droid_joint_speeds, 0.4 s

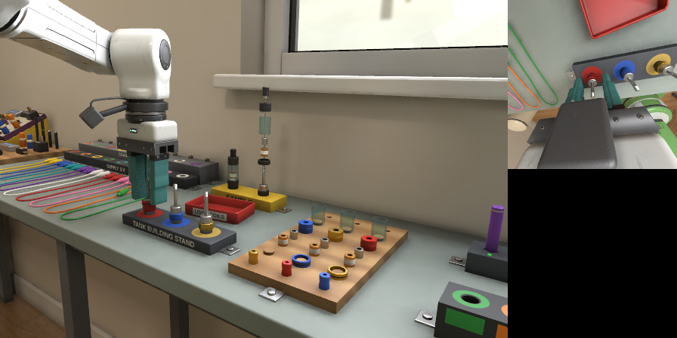R joints -91 59 84 58 -60 -79 28, 648 463 53, -1 0 -100, 7 -100 0, 37. Torso joints 504. Base. Camera 277 -80 246, 74 63 -23, 65 -76 2

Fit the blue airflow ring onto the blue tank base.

[-0.13, 0.16, 0.03, 0.49, -0.10, -0.27, -0.29, 0.60, 0.000, 0.000, 0.000, 0.000]
